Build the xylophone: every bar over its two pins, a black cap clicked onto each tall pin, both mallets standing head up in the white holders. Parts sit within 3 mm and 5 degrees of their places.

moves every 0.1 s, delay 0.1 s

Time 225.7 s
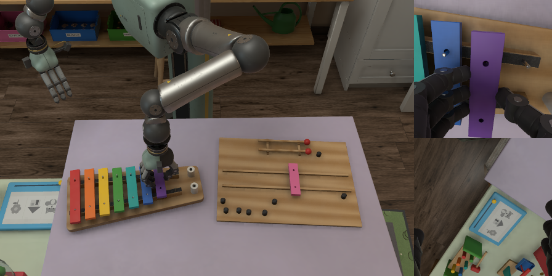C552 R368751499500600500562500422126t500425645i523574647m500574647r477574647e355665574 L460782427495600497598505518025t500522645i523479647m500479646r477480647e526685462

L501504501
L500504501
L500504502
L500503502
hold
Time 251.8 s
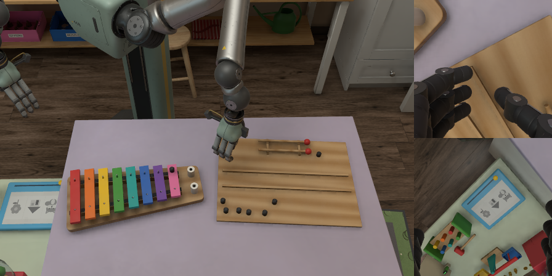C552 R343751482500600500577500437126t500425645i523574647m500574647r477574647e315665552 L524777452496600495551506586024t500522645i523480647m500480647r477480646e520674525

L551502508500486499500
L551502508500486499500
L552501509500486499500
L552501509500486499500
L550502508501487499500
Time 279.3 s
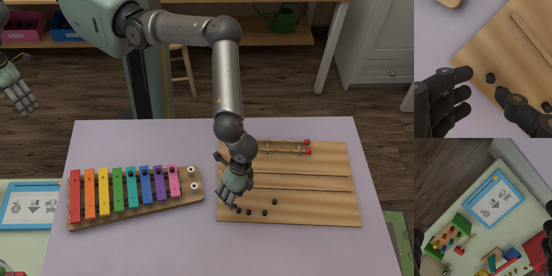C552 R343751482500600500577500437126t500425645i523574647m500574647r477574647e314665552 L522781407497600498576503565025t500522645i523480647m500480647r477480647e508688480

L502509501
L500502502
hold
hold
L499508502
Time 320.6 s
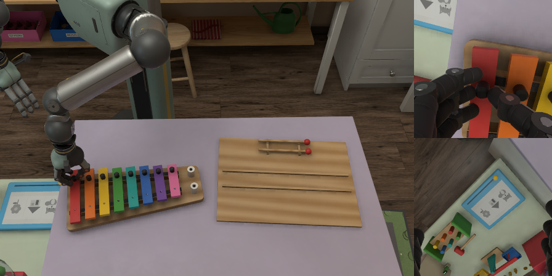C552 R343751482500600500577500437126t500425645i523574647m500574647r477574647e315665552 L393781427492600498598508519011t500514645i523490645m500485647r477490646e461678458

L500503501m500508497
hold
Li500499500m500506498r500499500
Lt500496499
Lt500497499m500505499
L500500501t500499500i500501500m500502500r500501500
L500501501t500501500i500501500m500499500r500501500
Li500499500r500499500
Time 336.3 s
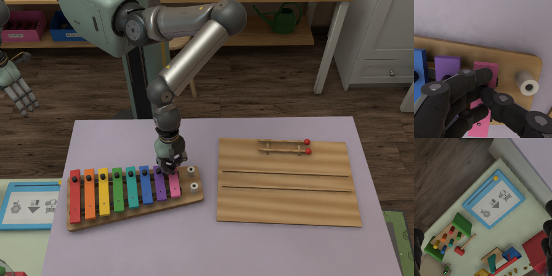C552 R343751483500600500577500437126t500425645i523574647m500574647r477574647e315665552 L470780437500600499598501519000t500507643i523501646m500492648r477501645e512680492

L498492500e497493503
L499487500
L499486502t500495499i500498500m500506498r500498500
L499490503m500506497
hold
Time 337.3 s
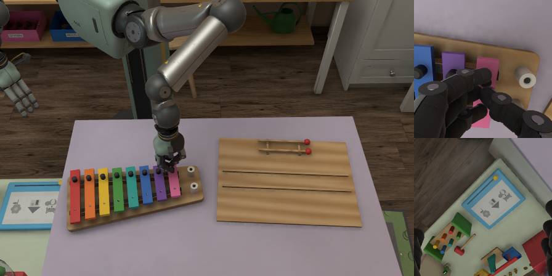C552 R343751482500600500577500437126t500425645i523574647m500574647r477574647e315665552 L469775437499600500598501519000t500505644i523500645m500492648r477500645e511677494

L499499501t500500499
Lm500505498r500498501
Lt500500499
hold
Lt500499500
L503499503500502500500t500500499i500498500m500502498r500498500
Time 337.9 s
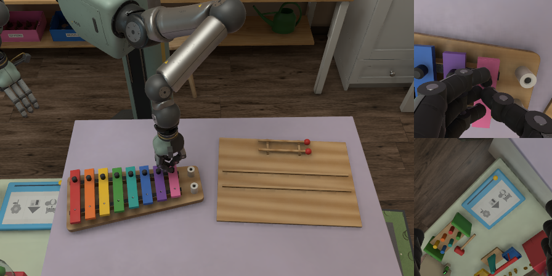C552 R343751482500600500577500437126t500425645i523574647m500574647r477574647e315665552 L469775437499600500598501519000t500507644i523498646m500493648r477498646e511677494

L510499504500505500500t500506501i500492501m500496499r500492501
L518499506500509500500t500513501i500485501m500490499r500485501
L527499508500513500500t500515501i500484501m500487500r500484501
L533499510499516500500m500490500
L536499510499517500500t500506500r500494500
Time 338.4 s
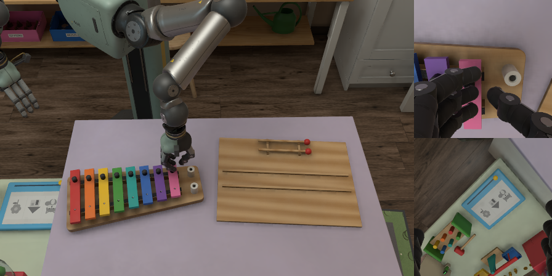C552 R343751482500600500577500437126t500425645i523574647m500574647r477574647e315665552 L480775440499600500600501500020t500520645i523482647m500482647r477482647e513673501

L537499511500518500500
L538499511500518500500
L537499510500518500500
L538499510499519500500
L537499511499519500500
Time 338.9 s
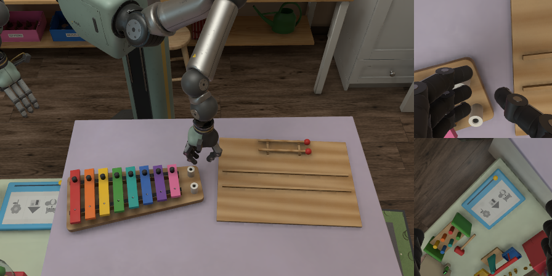C552 R343751482500600500577500437126t500425645i523574647m500574647r477574647e315665552 L498775444499600500595501470024t500522645i523480647m500480647r477480647e513669512

L538499511500519499500
L538499511500518499500
L537499510500518500500
L537499510499518500500
L538499511499519500500
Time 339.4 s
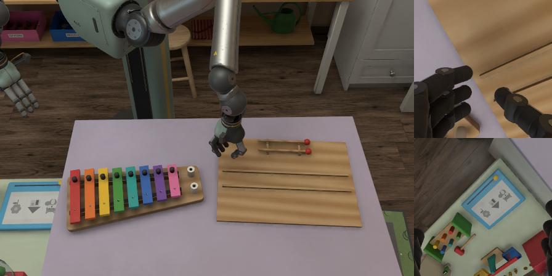C552 R343751482500600500577500437126t500425645i523574647m500574647r477574647e315665552 L519776450499600501579501439024t500522645i523480647m500480647r477480647e512665517

L537499511499519499500
L536499511500518499500
L537499511500518500500
L538499510500519500500
L538500510499518500500
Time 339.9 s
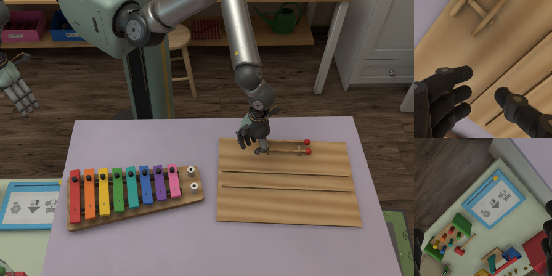C552 R343751482500600500577500437126t500425645i523574647m500574647r477574647e315665552 L542775455499600501551501414024t500522645i523480647m500480647r477480647e511664516

L538499511499518500500
L537499511499518499500
L537499511500519499500
L537499511500519500500
L537499510499518500500
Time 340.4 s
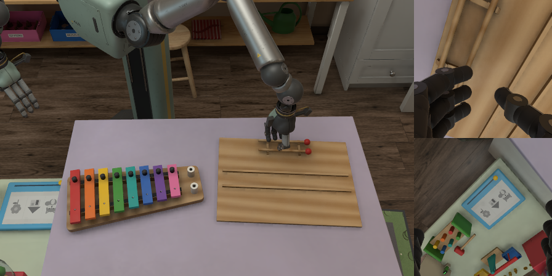C552 R343751482500600500577500437126t500425645i523574647m500574647r477574647e315665552 L562776461500600501518501402024t500522645i523480647m500480647r477480647e512667512

L536502510499517500500
L533506510500515499500
L526510508500511499500
L516513505
L507512503499501500500
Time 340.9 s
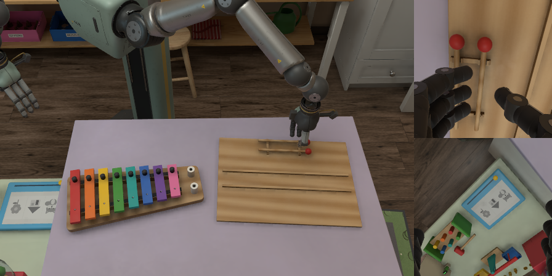C552 R343751482500600500577500437126t500425645i523574647m500574647r477574647e314665552 L578780465500600500495500400024t500522645i523480647m500480647r477480647e516674507

hold
L500500502
hold
hold
L493504501t500497500i500504500m500504500r500503500
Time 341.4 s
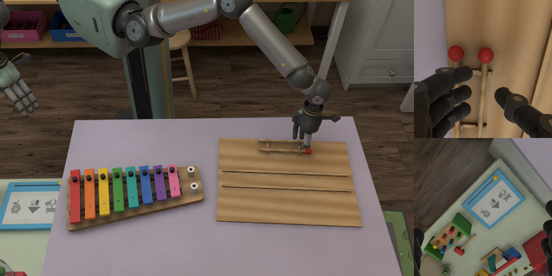C552 R343751482500600500577500437126t500425645i523574647m500574647r477574647e314665552 L578782465500600500495500400024t500522645i523480647m500480647r477480647e516675507

L486509501t500497499i500502499m500502499r500502499
L480515502t500490496i500506498m500506498r500506498
L478518502500499500500t500498500i500502500m500502500r500502500
L484518502t500496499i500503500m500502500r500502500
L493515501t500491497i500505499m500505499r500505499
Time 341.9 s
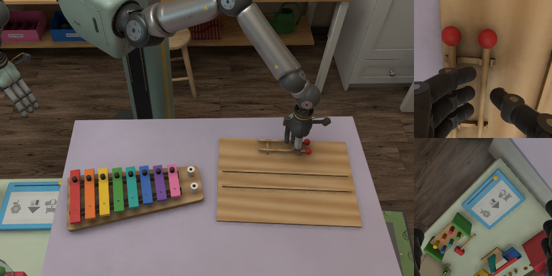C552 R343751482500600500577500437126t500425645i523574647m500574647r477574647e315665552 L569790465500600500496500400015t500517643i523484646m500484646r477484646e517675509

L498512501t500502501i500499500m500499500r500499500
L499510501
Lt500506503m500497501r500497501
hold
hold
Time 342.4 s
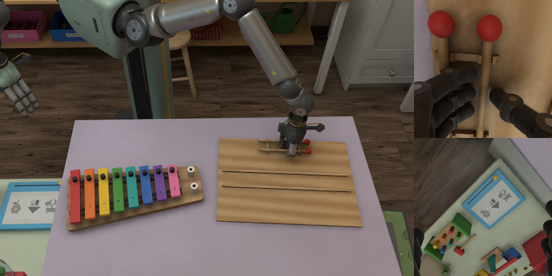C552 R343751482500600500577500437126t500425645i523574647m500574647r477574647e315665552 L569794465500600500496500400016t500517644i523484646m500484646r477484646e518677508

hold
Lt500498500i500500501m500501500r500501500
Lt500495500i500504500m500505500r500504500
Lt500495500i500504500
Lt500495500i500505500m500505500r500504500
Lt500495500i500504500m500505500r500504500
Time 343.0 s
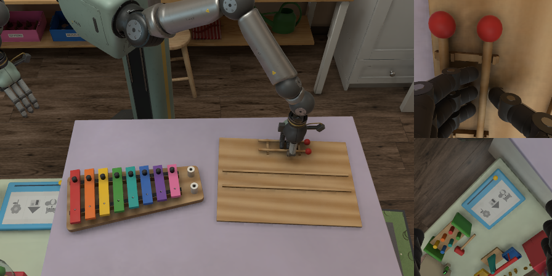C552 R343751482500600500577500437126t500425645i523574647m500574647r477574647e315665552 L569794465500600500496500400008t500514645i523487646m500488646r477487646e518677508

Lt500495500i500505500m500505500r500504500
Lt500500499i500505500m500500499r500504500
Lt500498499i500501500m500501499r500501500
L500500501t500494497i500502499m500503499r500501499
Lt500489496i500503498m500505499r500503498
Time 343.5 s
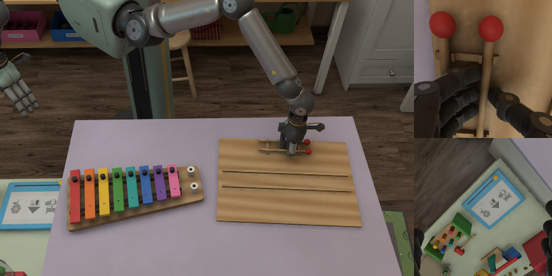C552 R343751482500600500577500437126t500425645i523574647m500574647r477574647e315665552 L569794465500600500496500400006t500513645i523490647m500489646r477489647e518677508

L500498501t500487495i500505498m500506498r500505498
L500493502
L500486502t500489495m500507497
L500477501t500490496i500506498
L499471501
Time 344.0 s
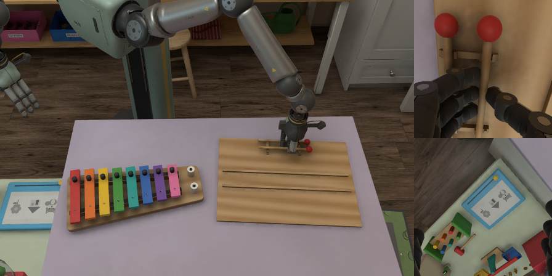C552 R343751482500600500577500437126t500425645i523574647m500574647r477574647e315665552 L569787465500600500496500400004t500511645i523490647m500490647r477489646e516674509

L499468501
L500469501
L500474501
L500482501
L500490501
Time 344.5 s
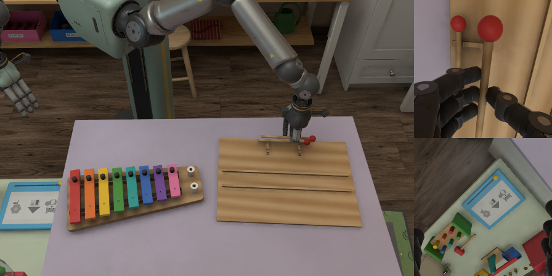C552 R343751482500600500577500437126t500425645i523574647m500574647r477574647e315665552 L569775465500600500496500400004t500512645i523490647m500490647r477489646e511666511

hold
hold
hold
B498496504
B493486515
B487471530
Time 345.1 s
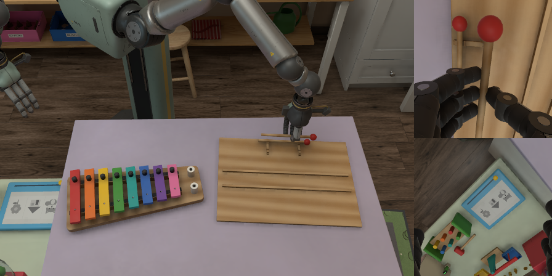C552 R343751482500600500578500437126t500425645i523574647m500574647r477574647e314665553 L570775467500600500496500400004t500512645i523490647m500490647r477489646e511666515

B481458543
B479452548
B479452548
B482459542
B488473529
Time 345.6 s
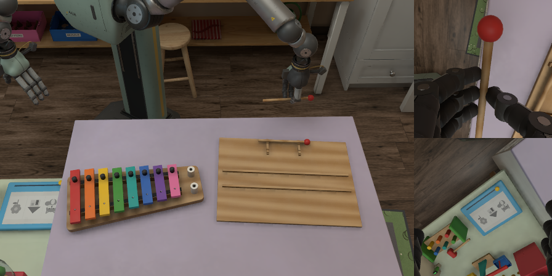C552 R347751497500600500588499452126t500425645i523574647m500574647r477574647e308665559 L573773521500600499514499401004t500512645i523490647m500490647r477489646e508666555

L501503496501500500500 B495489514
hold
hold
hold
hold
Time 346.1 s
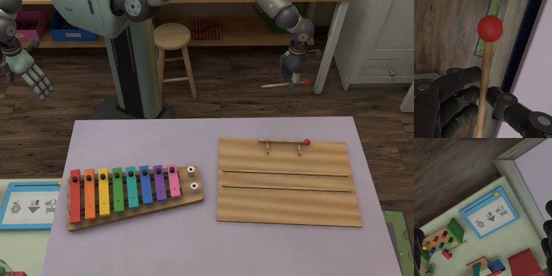C552 R350752496500600501589500454126t500425645i523574647m500574647r477574647e308665559 L574775526500600500516500401004t500512645i523490647m500490647r477489646e508666559

hold
hold
hold
hold
hold
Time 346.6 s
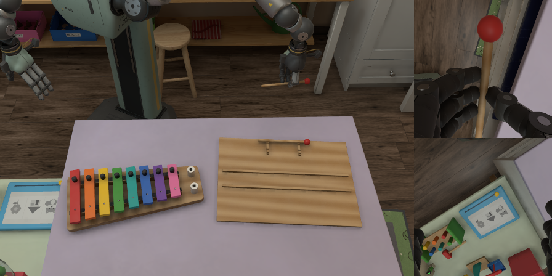C552 R349751497500600500589500454126t500425645i523574647m500574647r477574647e307665560 L574774527500600500516500401004t500512645i523490647m500490647r477489646e508666560

L496491498
L491483493500501499500
L483482484500505495500
L477486477501509490500
L474490473501511487500
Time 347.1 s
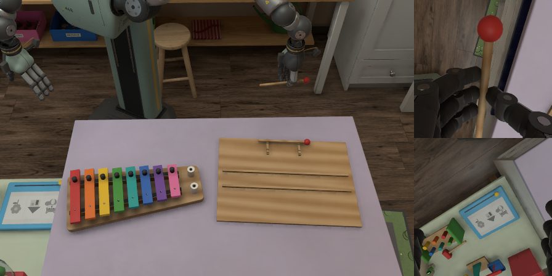C552 R349751497500600500589500454126t500425645i523574647m500574647r477574647e307665560 L569769521505600500512500401004t500512645i523490647m500490647r477489646e501659559

L473493471500512486500
L473495471499512487500e491491505
L472494471499513486500e504501517
L473494472498513486500e508505517
L473493472498513486500e503503507
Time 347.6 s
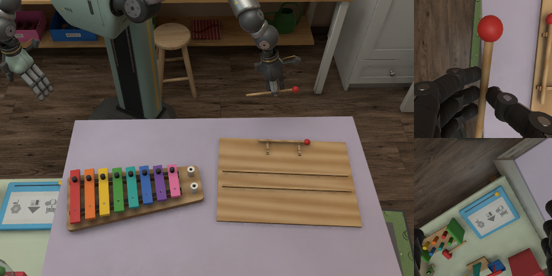C552 R349751497500600500589500454126t500425645i523574647m500574647r477574647e307665560 L555765505531595496488500401004t500512645i523490647m500490647r477489646e497655563

L472494472497513486500e502502500
L472495472496513487500e507506499
L473495472495512487500e513512499
L474496473495512487500e516517496
L473495472494513487500e518520493
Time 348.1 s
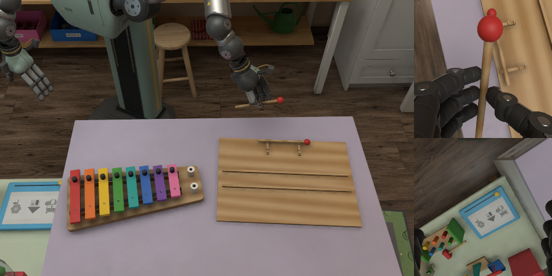C552 R349751497500600500589500454126t500425645i523574647m500574647r477574647e307665560 L541762488552583480465500406004t500512645i523490647m500490647r477489646e502659563

L473495472494513487500e519522489
L473495472493513487500e520525485
L474495473492512488500e514520481
L473494472492513488500e506513476
L473495472492513488500
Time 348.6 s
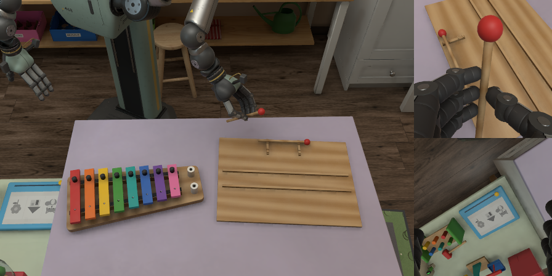C552 R349751497500600500589500454126t500425645i523574647m500574647r477574647e307665560 L527759472562566457444500417004t500512645i523490647m500490647r477489646e509669555

L474495473491512489500
L474495472489513490500
L474495472489513490500
L474495473489513490500
L474496472489513491500e501513480
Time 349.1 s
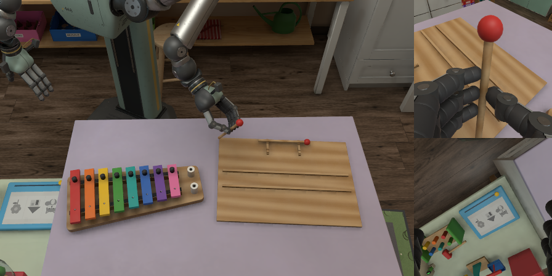C552 R349751497500600500589500454126t500425645i523574647m500574647r477574647e307665560 L511756454559541431424500435004t500512645i523490647m500490646r477489646e510675542

L474495472488513492500e497506485
L477495476489512493500e492496488
L481495480490510494500e478480483
L483495482491509495500t500491496i500506497m500508497
L483495482491509496500
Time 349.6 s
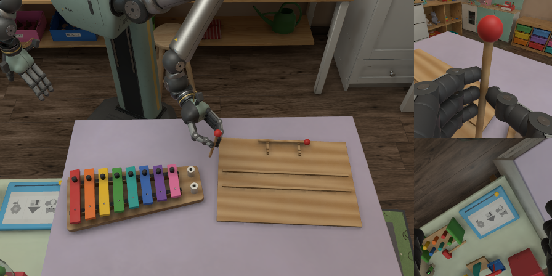C552 R349751497500600500589500454126t500425645i523574647m500574647r477574647e307665560 L500754440548519415413500451004t500512645i523490647m500490646r477489646e502670532

L482494482491509496500e431470451
L482495482492509496500
L487498486494507497500
L489500490496505498500
L492501493497504499500e478509479
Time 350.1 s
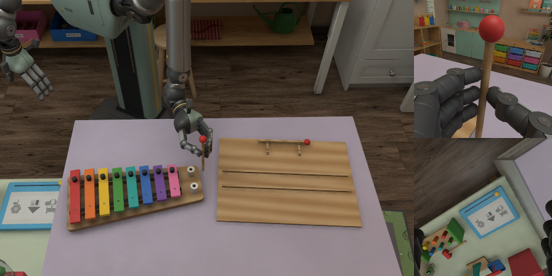C552 R349751497500600500589500454126t500425645i523574647m500574647r477574647e307665560 L492753431537505407407500463004t500512645i523491646m500490646r477489646e471663510

L493501494497504499500e483512480
L493501493496503499500e485517479
L492501492496504499500e486523475
L494503493497503499500e490527476
L495509495i500504498e495524482
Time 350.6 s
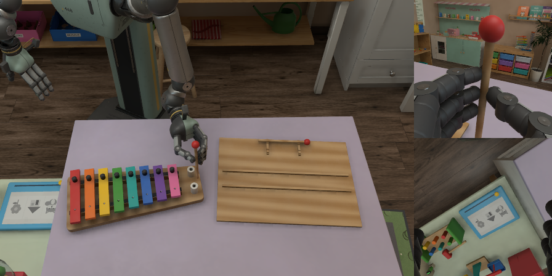C552 R349751497500600500589500454126t500425645i523574647m500574647r477574647e307665560 L488755427532500405405500468004t500512645i523491646m500490646r477489646e464673499

L495511497e499519488
L497506499e501510495
L499501501
hold
hold
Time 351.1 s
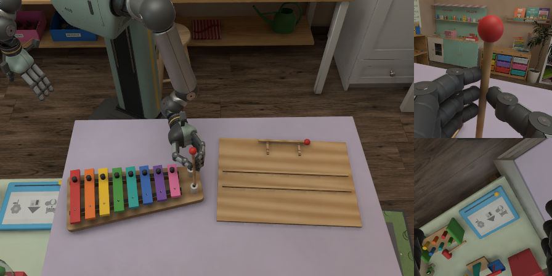C552 R349751497500600500589500454126t500425645i523574647m500574647r477574647e307665560 L487758426532499405405500468004t500512645i523490646m500490646r477489646e463677496

L498503504
L497506505
hold
L499500502
hold
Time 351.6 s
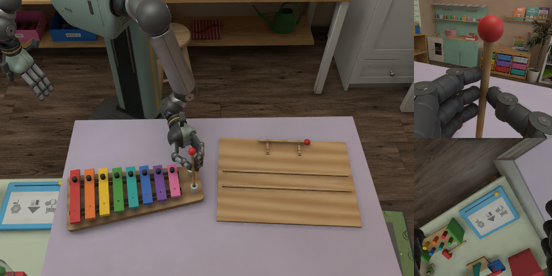C552 R349751497500600500589500454126t500425645i523574647m500574647r477574647e307665560 L486760426532500405405500468004t500512645i523490646m500490646r477489646e460679494

hold
hold
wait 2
L500500502
L500502501
L500503501
